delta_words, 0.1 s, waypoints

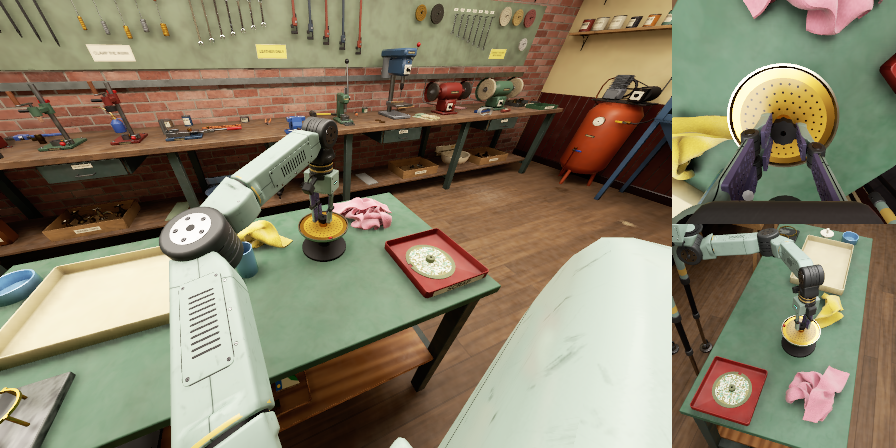R -40 390 578, 0 100 0, 90 0 -43, 29. Base. Camera 517, 0 59 81, 100 0 0

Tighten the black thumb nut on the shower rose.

R away 1 ccw 1 open 9 B500500500
